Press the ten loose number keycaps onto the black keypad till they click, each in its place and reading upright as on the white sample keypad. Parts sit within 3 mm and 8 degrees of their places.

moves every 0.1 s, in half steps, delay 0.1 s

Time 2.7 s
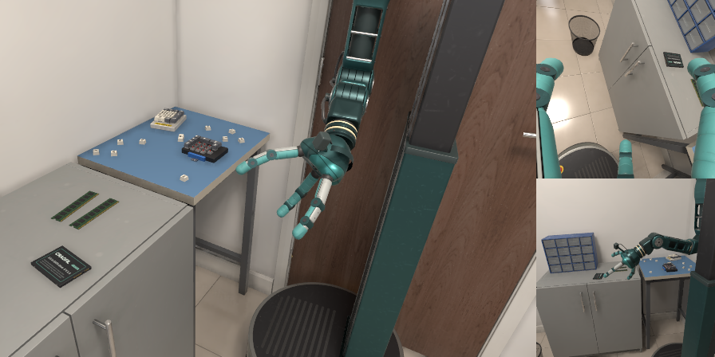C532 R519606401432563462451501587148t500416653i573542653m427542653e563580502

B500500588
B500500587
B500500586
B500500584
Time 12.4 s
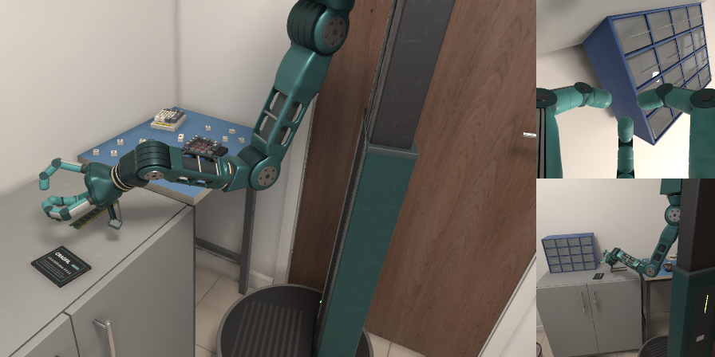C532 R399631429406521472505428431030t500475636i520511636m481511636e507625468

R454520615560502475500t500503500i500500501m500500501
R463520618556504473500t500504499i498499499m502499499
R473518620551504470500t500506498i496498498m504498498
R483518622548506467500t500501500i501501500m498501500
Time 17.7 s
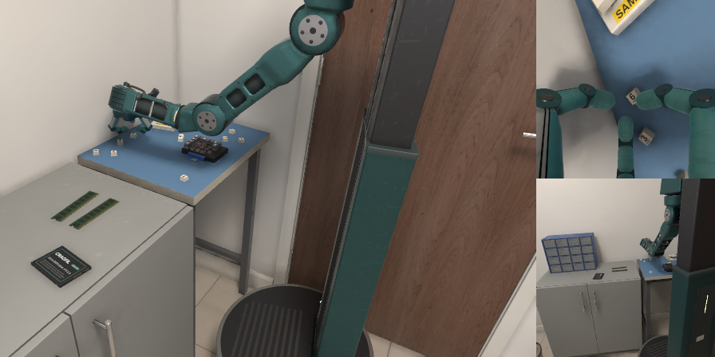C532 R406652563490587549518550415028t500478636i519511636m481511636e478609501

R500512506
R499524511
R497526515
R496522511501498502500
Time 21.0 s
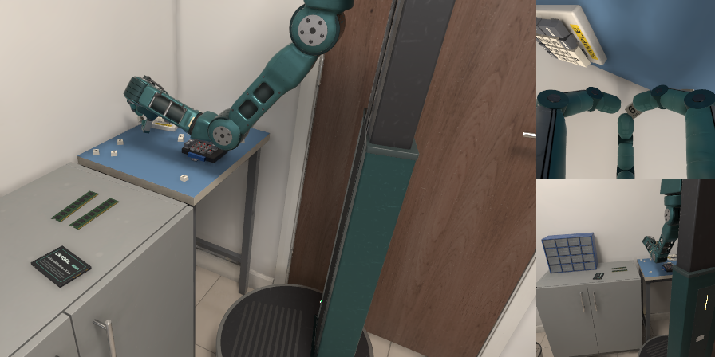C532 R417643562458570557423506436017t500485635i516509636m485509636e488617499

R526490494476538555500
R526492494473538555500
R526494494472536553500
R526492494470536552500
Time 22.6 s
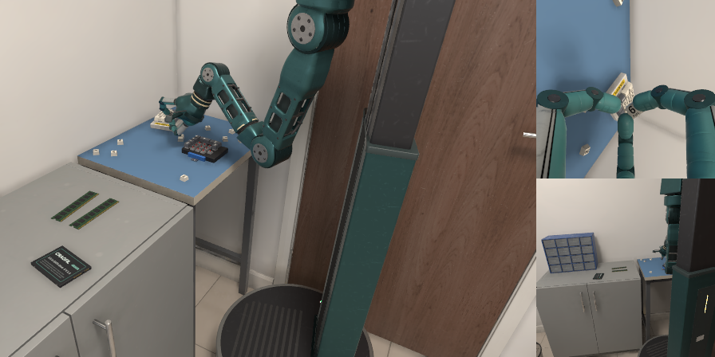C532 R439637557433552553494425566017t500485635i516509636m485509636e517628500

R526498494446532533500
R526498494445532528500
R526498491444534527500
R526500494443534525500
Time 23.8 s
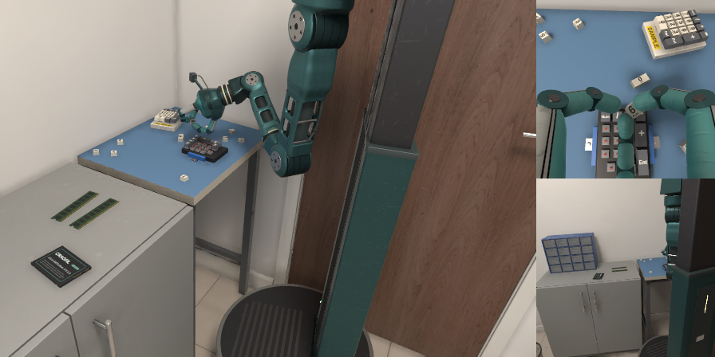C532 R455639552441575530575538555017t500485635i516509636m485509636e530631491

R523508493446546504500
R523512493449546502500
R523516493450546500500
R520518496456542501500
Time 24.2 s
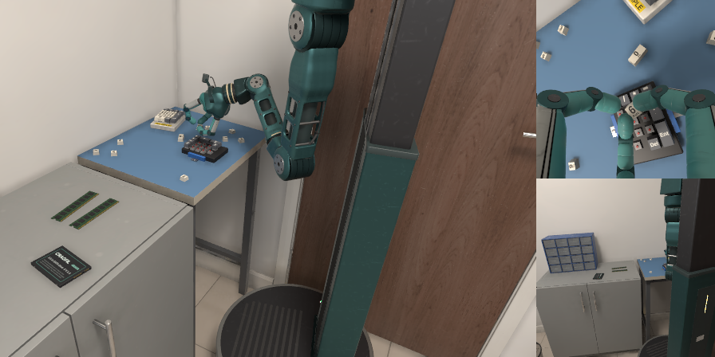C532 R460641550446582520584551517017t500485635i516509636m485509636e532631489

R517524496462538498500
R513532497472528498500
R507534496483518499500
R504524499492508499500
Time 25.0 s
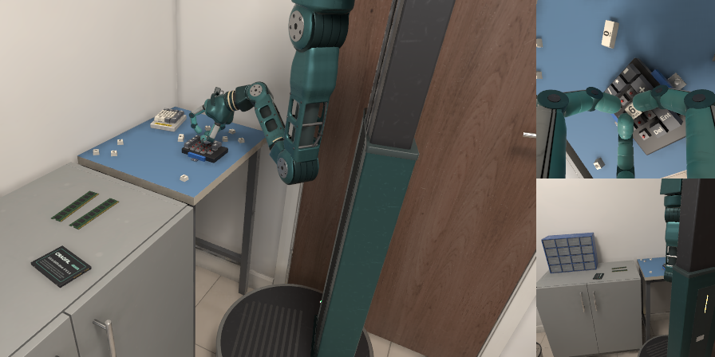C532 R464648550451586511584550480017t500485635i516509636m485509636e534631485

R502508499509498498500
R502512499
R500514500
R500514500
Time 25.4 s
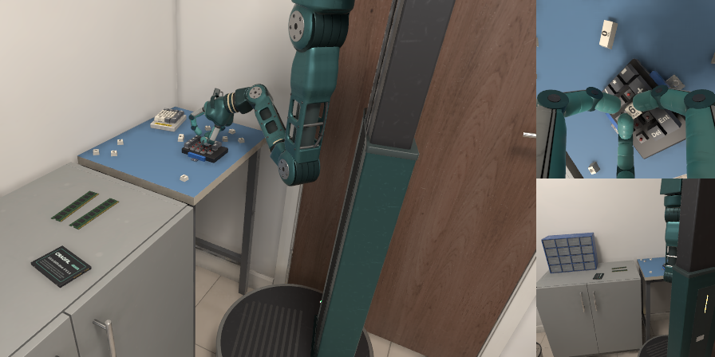C532 R464650550451586514585550483017t500485635i516509636m485509636e535631483

R500510500
Rt500499501i498499499m502499499
Rt500496501i501500500m500500499
Rt500495502i502501501m498501500
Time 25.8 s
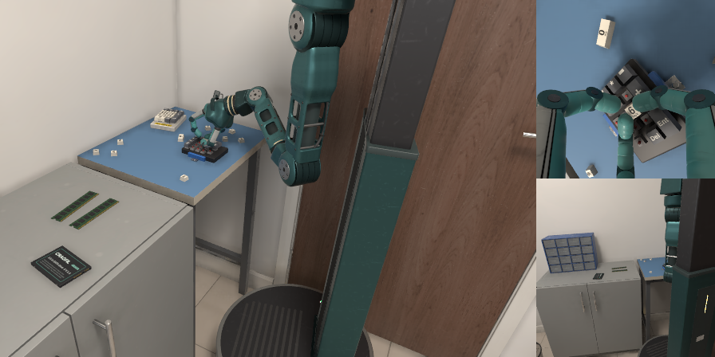C532 R464651550451586514585550483017t500485635i515509635m485509637e535631483

hold
Ri503502502m498501500
hold
Ri504502502
hold
Ri504502503
Ri504502503
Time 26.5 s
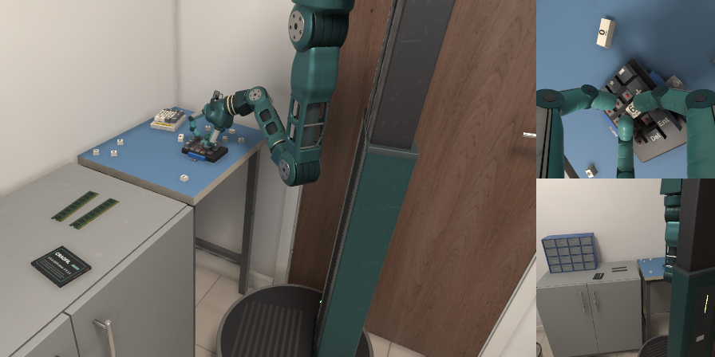C532 R464651549451586514585550483023t500480637i516509635m482510637e535631483

R499500498500498500500t500498500i506504503m498501500
R489484496501496502500i507504503
R472468492504494505500i507504503
R440466482511488509500i502501501
R410476471514480514500i498499499
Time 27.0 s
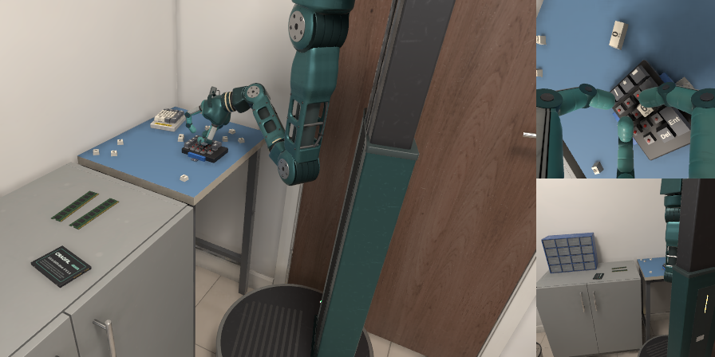C532 R460647548449585514584552487030t500478637i523513638m481511637e534631484

R389488465512476514500
R381494465509474511500
R375498464504472505500i498499499
R375502464499472496500
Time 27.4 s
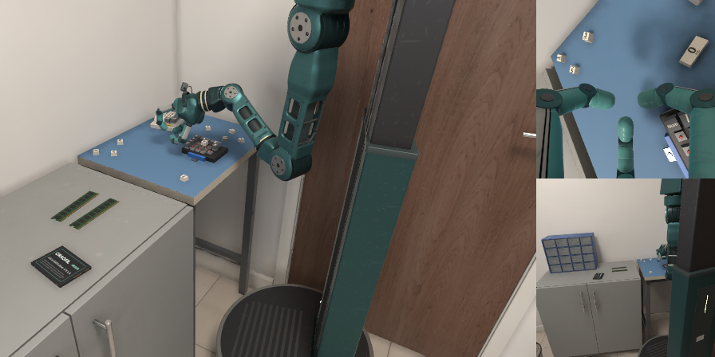C532 R437645541441580511581559506029t500478637i520512637m480511637e530631490

R376506466494472487500
R379512466492474481500
R392516471491476477500
R410518474491480477500
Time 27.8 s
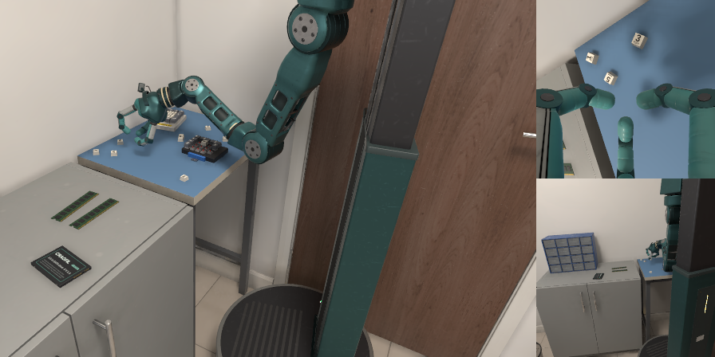C532 R409647533451587495585549520028t500478637i519511637m480511637e505624504

R439522484491486484500
R464524489494492490500
R485518495
hold
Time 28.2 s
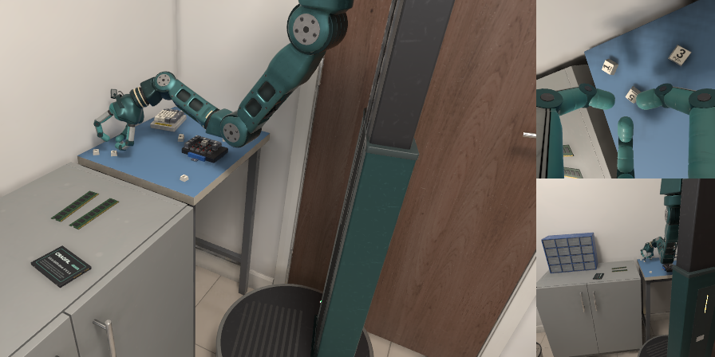C532 R400652530459591488587542524028t500478637i519511637m480511637e496619508

hold
hold
R494512500
R490524498
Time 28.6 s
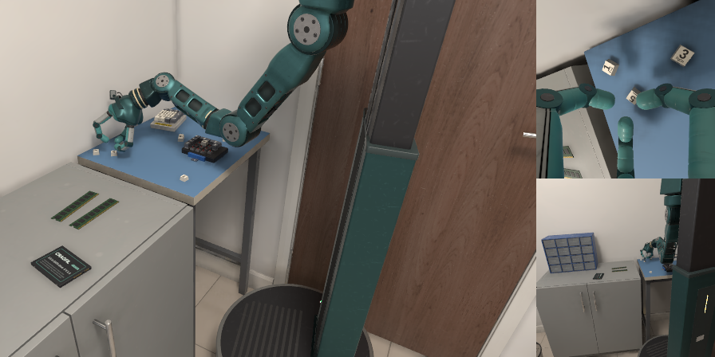C532 R400652530459591489587542524028t500478637i519511637m480511637e495619508

R489526496
R492522496
R493518498
R496512498
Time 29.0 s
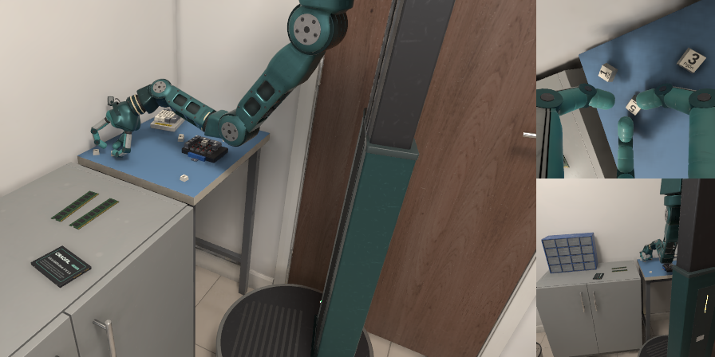C532 R398657530459591488587542524028t500478637i519511637m480511637e494618508

R496504498
R499502498
hold
Rt500503500i497499500m503498500
Rt500505500i496497500m505497500
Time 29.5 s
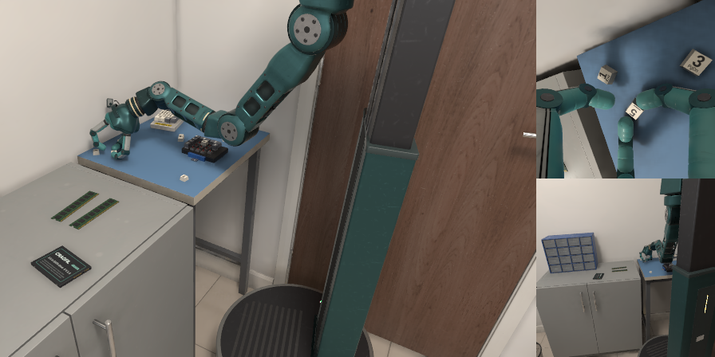C532 R398658529459591489587543524028t500478637i519511637m480511637e494618508

hold
Rt500500499i499499499m501499499
Rt500502498i496498497m504498497
Rt500499500i499499500m501499500
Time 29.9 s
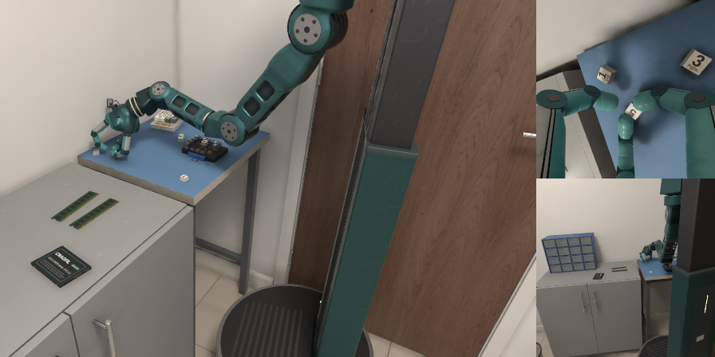C532 R398659529459591489587543524019t500482636i516509636m485509637e494618508

Rt500502499i497498498m504498498
Ri496498498
hold
hold
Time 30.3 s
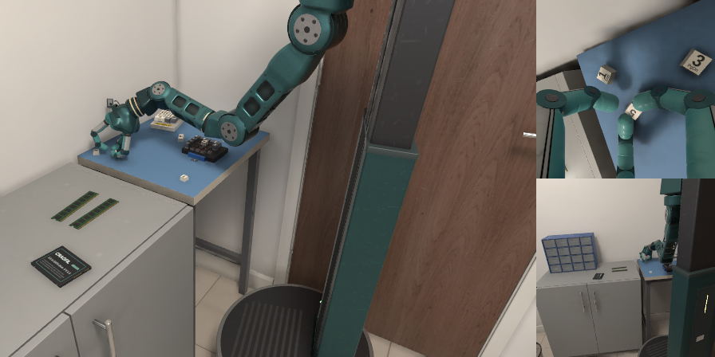C532 R398659529459591489587543524018t500483635i516509636m485509636e494618508

R504486507510496499500
R506472516521490497500
R509474529539484496500
R511486538551478496500
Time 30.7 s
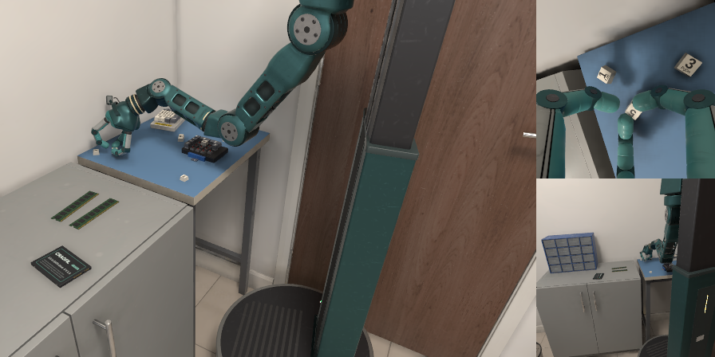C532 R398656531460591494587540530018t500484635i516509636m485509636e494618508

R513494544559472495500
R512492548563468494500
R510488546564466492500
R508486543563466491500
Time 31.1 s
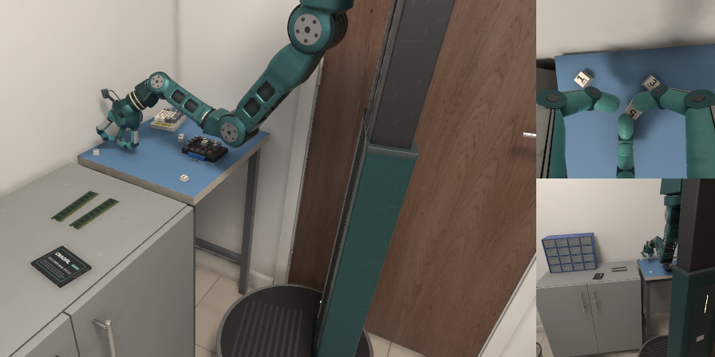C532 R401653541462589523579519558018t500484635i516509636m485509636e494618507

R507482539560466491500
R506478535559464489500
R506476532559462486500
R503476529558462485500
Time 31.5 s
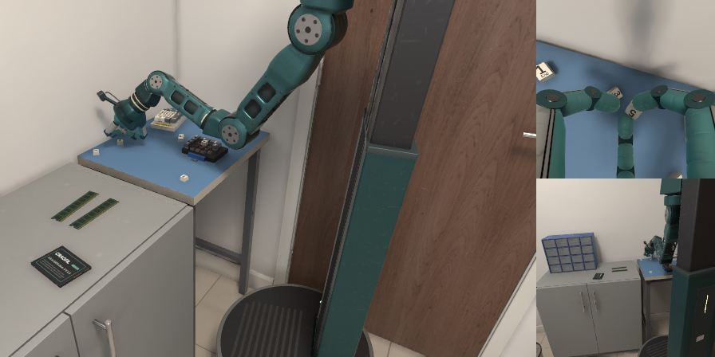C532 R402649550458576550562484577018t500484635i516509636m485509636e495619505

R501476523557462483500
R500474518557460483500
R499474514555458482500
R499476508553458479500
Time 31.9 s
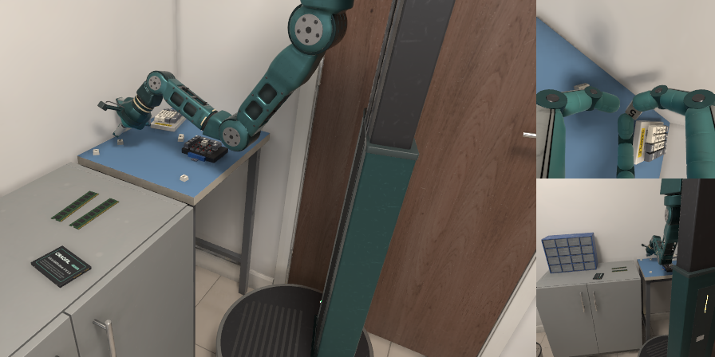C532 R403643556447554565532442575018t500484635i516509636m485509636e496620503

R500476506552458477500
R501480502552458474500
R500484497550458473500
R502486493548458470500
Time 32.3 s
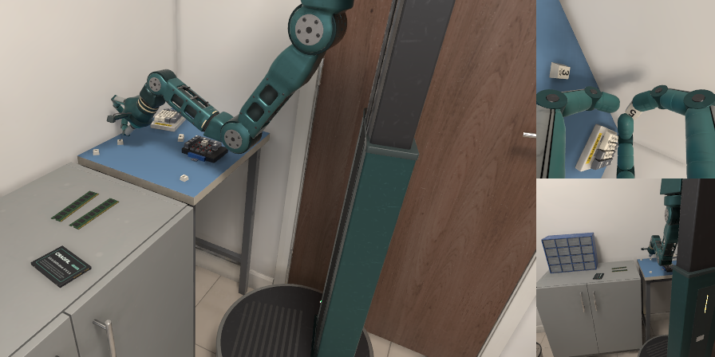C532 R402638557435540565499415552018t500484635i516509636m485509636e497621502

R505490490547458468500
R508494488545456467500
R511500488543456464500
R515502487543458461500
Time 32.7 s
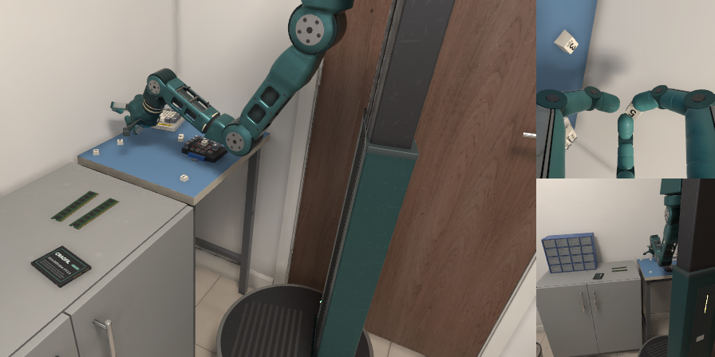C532 R403636554425536555467407517018t500484635i516509636m485509636e498622501

R521506488540460458500
R524510488539460456500
R529514488535460455500
R535516489532462452500
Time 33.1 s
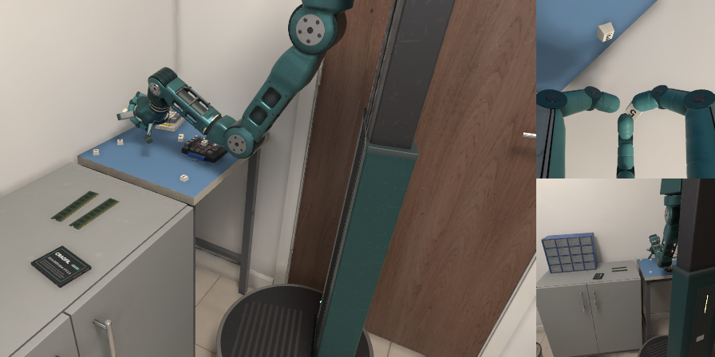C532 R408638552422545544442422478018t500484635i516509636m485509636e499623499

R542518491533462449500
R549520493530464446500
R556520495529466444500
R563518497525468442500
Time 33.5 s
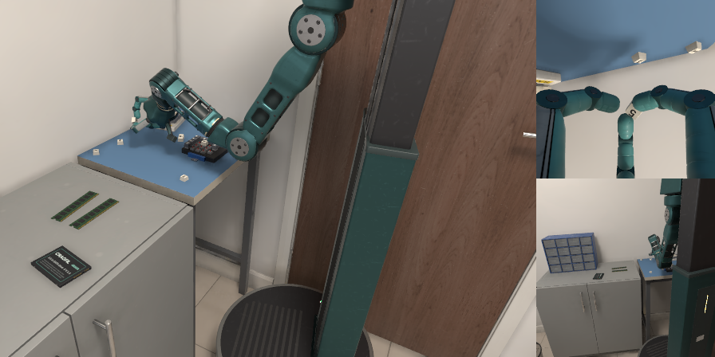C532 R416642550430562537429451449018t500484635i516509636m485509636e500623498

R571516497522470439500
R575514499521472438500
R582510498517474436500
R588506499514478433500
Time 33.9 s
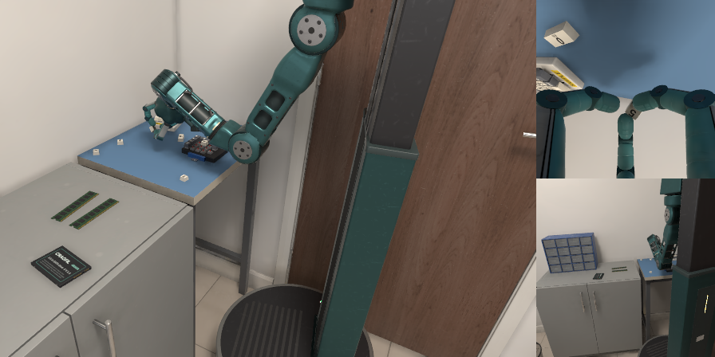C532 R431646549453581535431491429018t500484635i516509636m485509636e502625496

R595502498510480431500
R597500497508484433500
R591498493505488438500
R580500492502492446500
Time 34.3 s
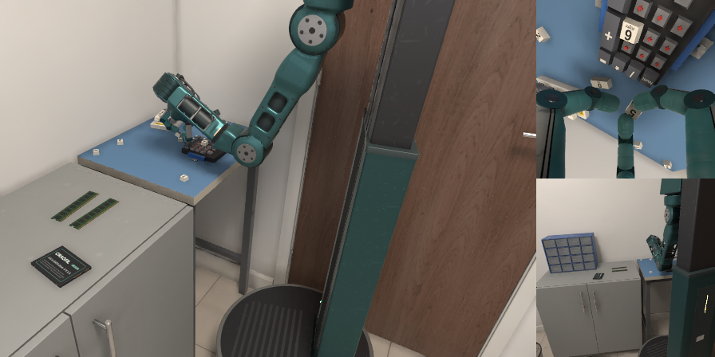C532 R451647549490592538446527420018t500484635i516509636m485509636e505626494

R560508494500496460500
R540516495501498473500
R520514496498498486500
hold
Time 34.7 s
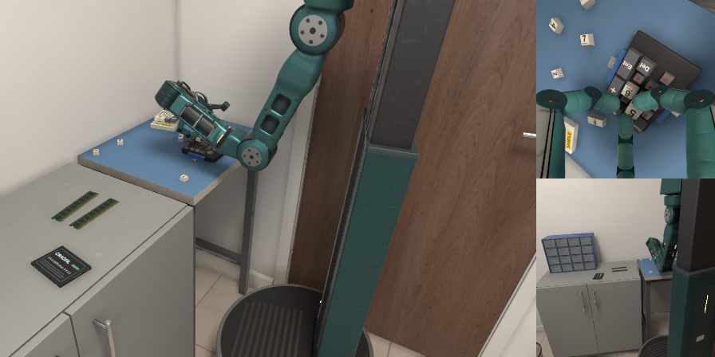C532 R465648547516591539460542418018t500484635i516509636m485509636e508627493

hold
hold
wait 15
R498504501500500503500
R498508501497500505500
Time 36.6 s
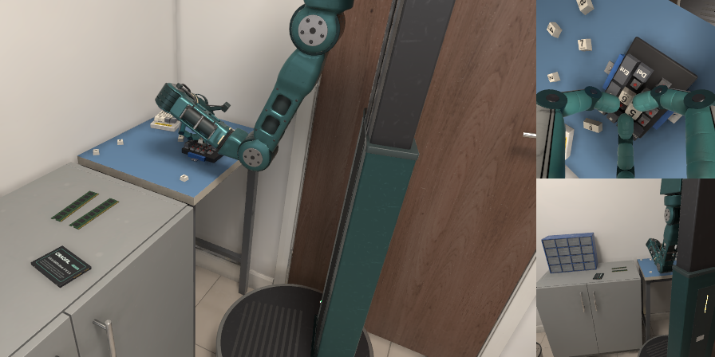C532 R466649547518591538462542418018t500484635i516509636m485509636e508627493

R500512500
R500514500
R500512500
R499508498
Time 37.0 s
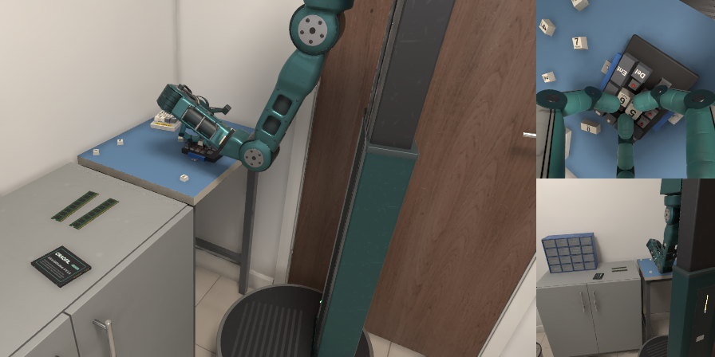C532 R466651547516592537461540417018t500484635i516509636m485509636e509627493

R499504498t500499500i497499498m503499498
Rt500497501i500500499m500500499
R500502500t500496502i502501500m498501500
Rm497502500
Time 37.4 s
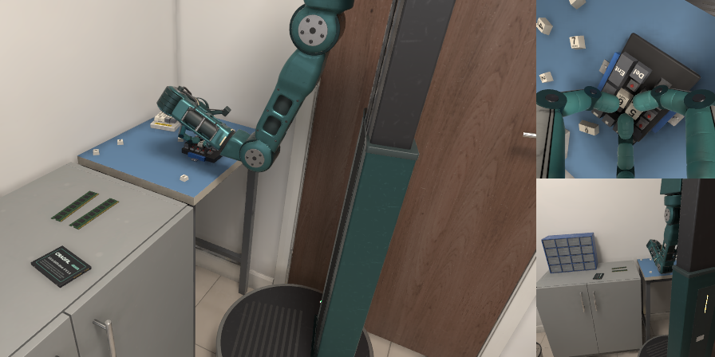C532 R466652547515592537460540417019t500483635i516509636m485509636e509627493

Rm497502501
Rm496502501
Rm497502502
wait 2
R489482496505496503500t500498500i502501500m496503502
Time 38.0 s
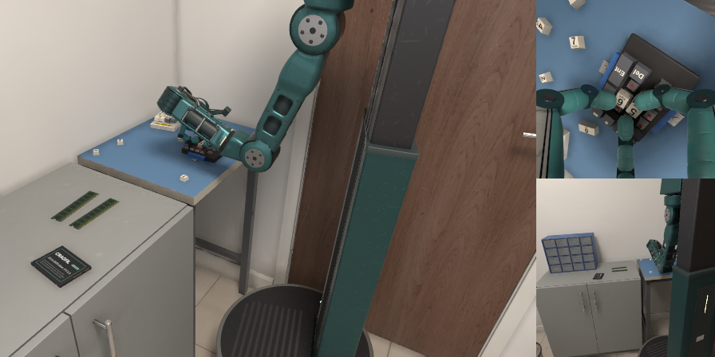C532 R466652547515592537460540417024t500480637i517510636m483510636e510627493

R472462492509490508500
R442454484517482517500m498501500
R413460474526472525500m501500499
R392468469530466527500
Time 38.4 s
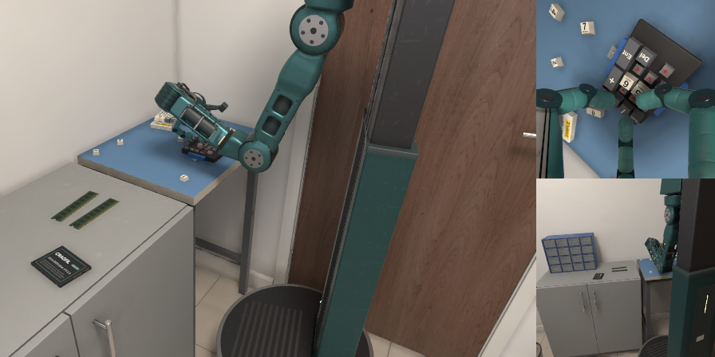C532 R457645545504589546464544418029t500478637i519511636m479512637e508627490

R385474467531464524500
R381478468528464518500
R379482469525466511500
R376484469521468500500
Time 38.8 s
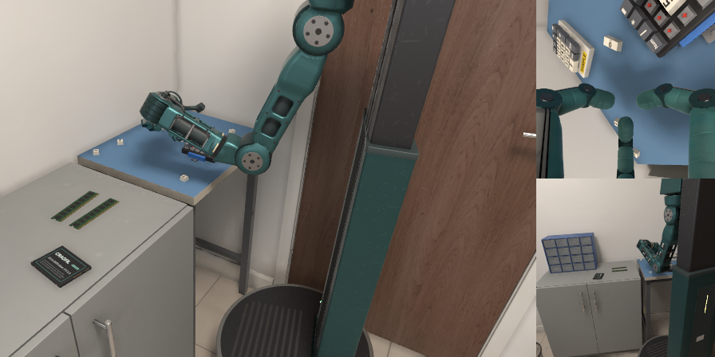C532 R436640540480577560476556420028t500478637i519511636m480511637e505626487

R376486469521468490500
R376488469517468480500
R379490469515468474500
R392494471512472471500
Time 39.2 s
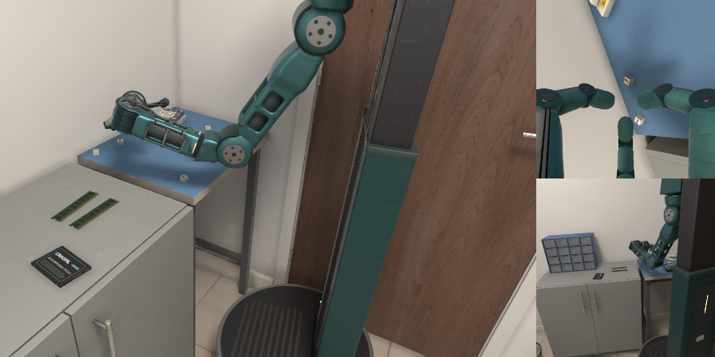C532 R407636532470570565501568427028t500478637i519511636m480511637e487617483

R408500478509476471500
R436506486507484478500
R461510491504490486500
R483510496502494493500
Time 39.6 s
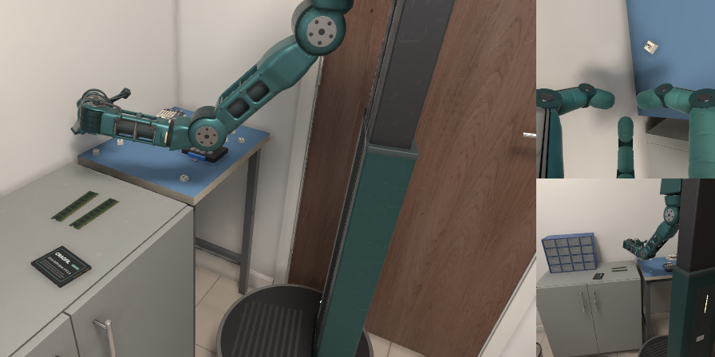C532 R390636528473570566522571433028t500478637i519511636m480511637e476609482

hold
hold
hold
hold
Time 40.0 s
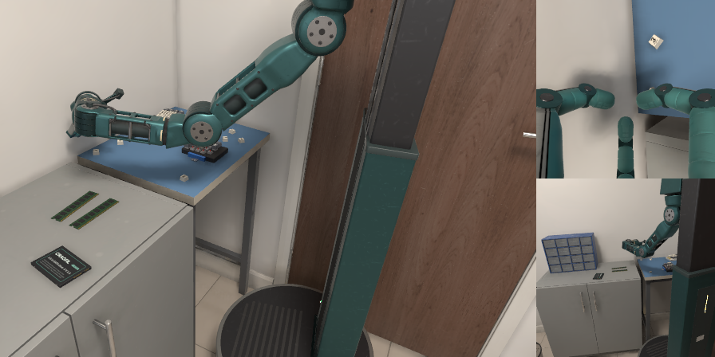C532 R388637528474570566526571435028t500478637i519511636m480511637e474607482

hold
R500510500e500510500
R500526500e500526500
R500542500e500540500
R498550501e500544500
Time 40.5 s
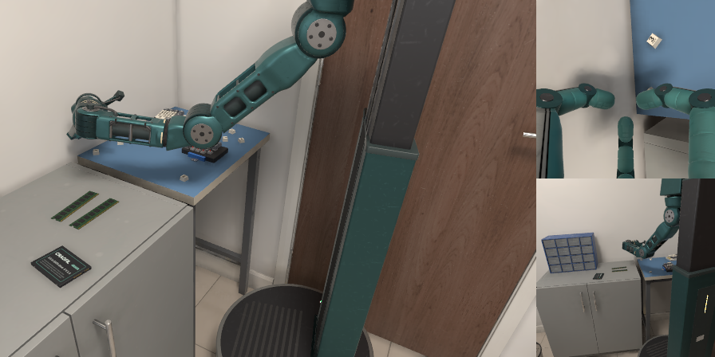C532 R388640528474571566526571434028t500478637i519511636m480511637e474609482

R500554500e500544500
R500546500e500542500
R500534500e500542500
R500516500e500532500
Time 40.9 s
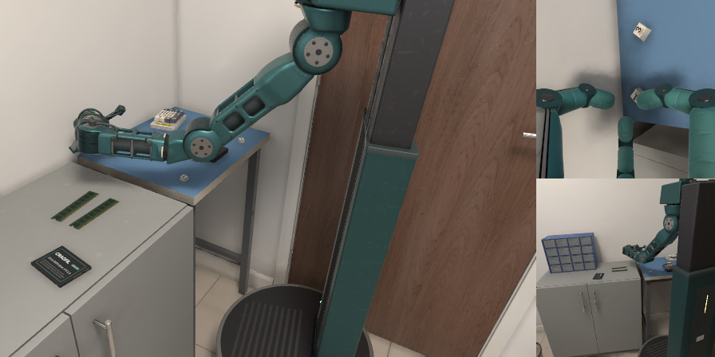C532 R388651528474571566526571434028t500478637i519511636m480511637e474618482

hold
hold
hold
hold
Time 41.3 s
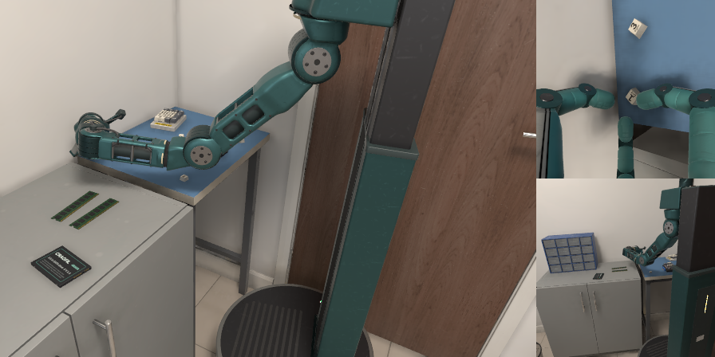C532 R388652528474570566526571434028t500478637i519511636m480511637e474622482

R498512510
R493520519
R493522522
R491518518
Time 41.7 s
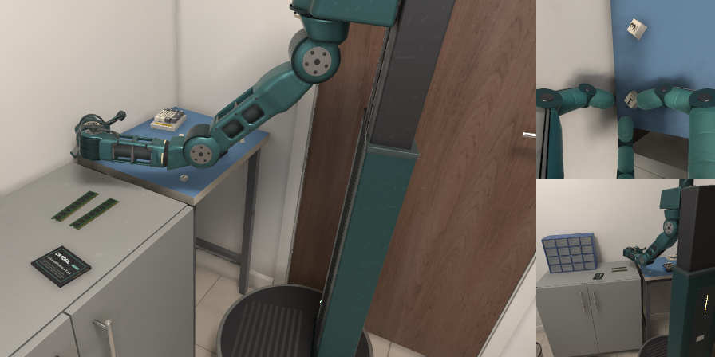C532 R388655530474571566526571434028t500478637i519511636m480511637e473622483

R495514512
R496508508
hold
R500504503499502498500
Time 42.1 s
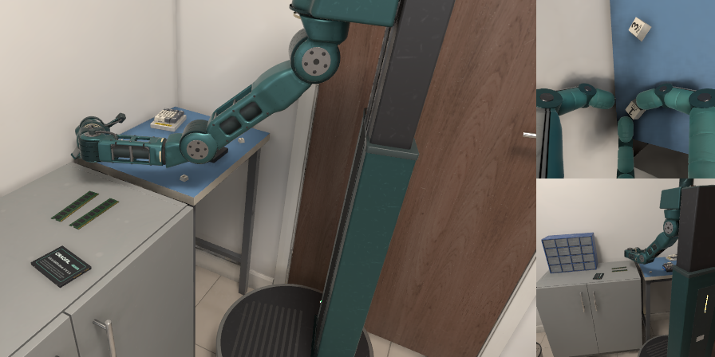C532 R386657533474570566526571434028t500478637i519511636m480511637e472620484

Rt500503500i498499500m503499500
R500502500500500500500t500505500i496498500m504498500
Rt500505500m504498500
Rt500500499i499500500m501500500
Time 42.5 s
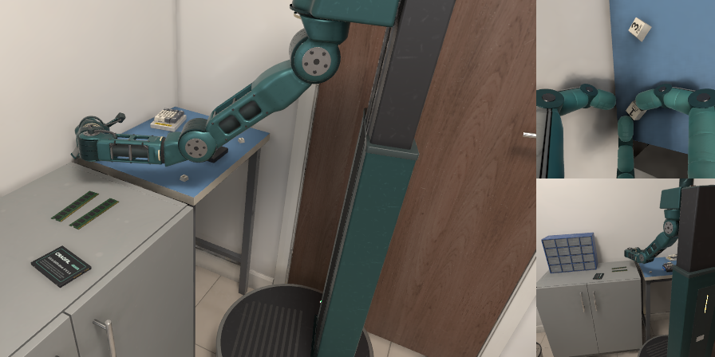C532 R386657533474571566526570434024t500480637i518510636m482510637e471619484

Rt500501498i497498498m503498498
Rt500502499i496498498m504498498
Rt500503499
hold
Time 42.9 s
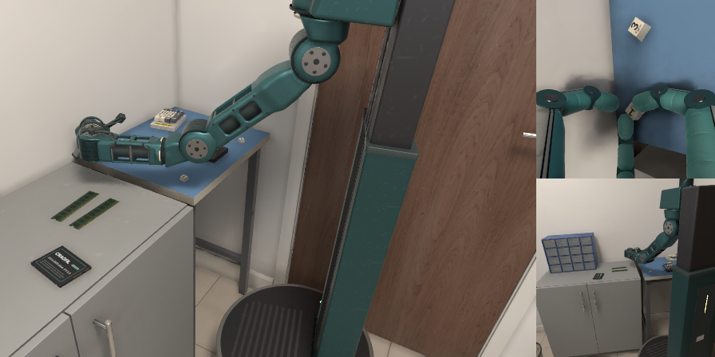C532 R386658533474571566526571434018t500484635i515509636m485509636e471619484

hold
hold
hold
hold
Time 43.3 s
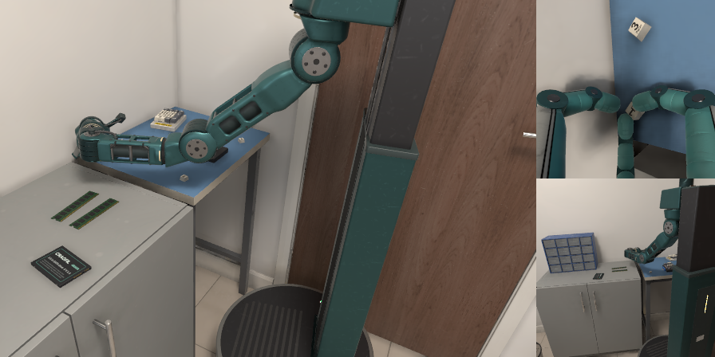C532 R386657533474571566526571434017t500484635i515509636m485509636e471619484

R513484502500504503500i498499498
R529468504501508507500i497499498
R562462505501518517500
R593466508501526526500
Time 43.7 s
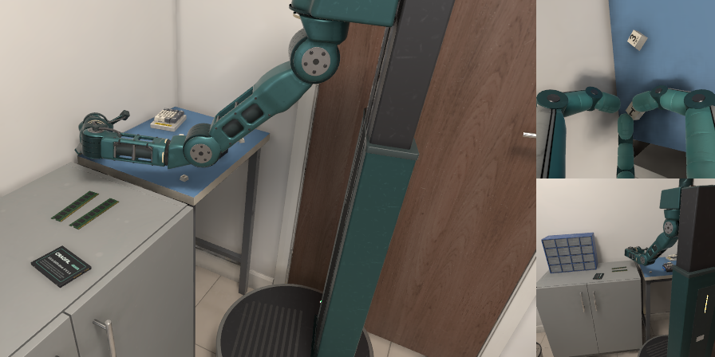C532 R392652533474569567518572433017t500484635i515509636m485509636e477625484

R617472511501532528500
R625476514501536528500
R629480513500538521500
R629482513498540513500
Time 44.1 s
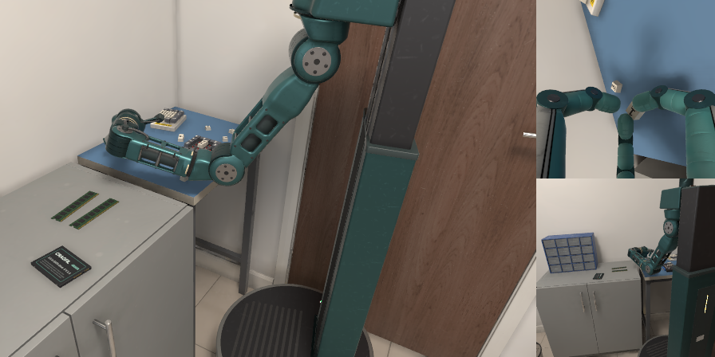C532 R418647536478565573488572432017t500484635i515509636m485509636e493636484

R629484513496540501500
R629488516494542492500
R628492515493542482500
R625494514491540477500
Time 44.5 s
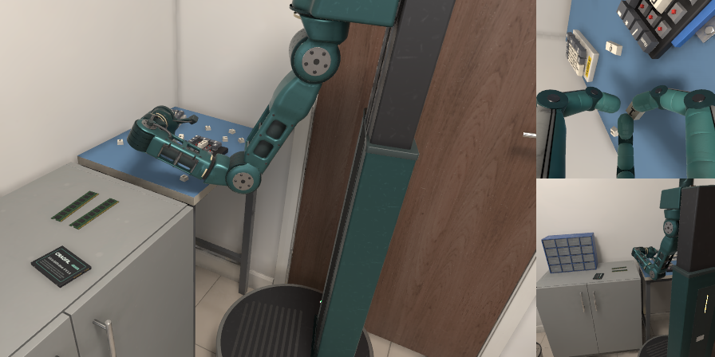C532 R441645538496568574472570434017t500484635i515509636m485509636e500640484

R611500513489536475500
R594506512489532475500
R569514510492524478500
R545518506496516485500
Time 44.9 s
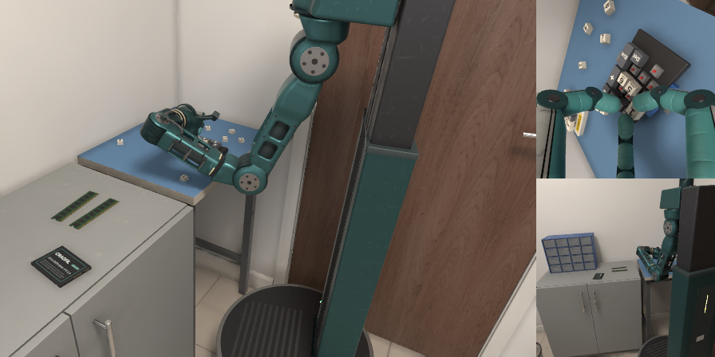C532 R465646540526571565469570436017t500484635i515509636m485509636e505642487

R523514502
hold
hold
hold
hold
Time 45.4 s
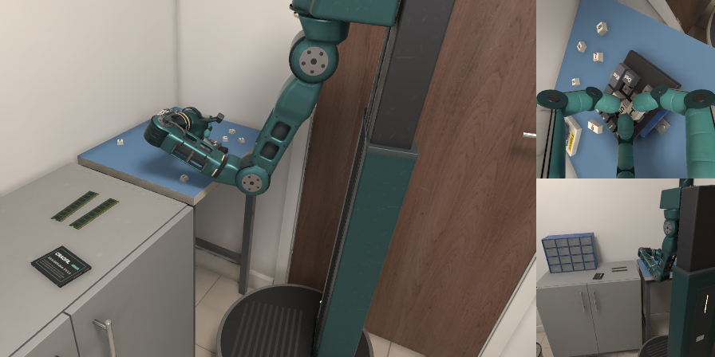C532 R468648540531571564469571436017t500484635i515509636m485509636e507642487

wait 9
R501500502499500498500
hold
hold
hold
hold
hold
R499504498503498503500
R499508498504496507500
